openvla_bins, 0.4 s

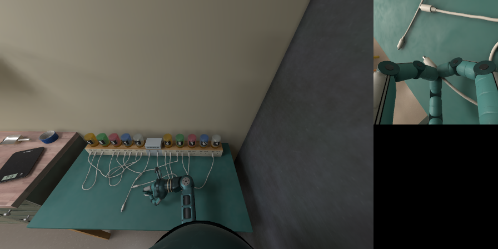R -202 383 697, -65 57 50, 76 48 44, 1, tips 0 -5 133, 9 5 137, -10 6 137. Base. Head 17 43. Camera 801, 0 -73 -68

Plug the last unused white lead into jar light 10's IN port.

180 124 130 123 167 174 3 128 130 127 126 126 125 130 127 126 128 128 128 128 128
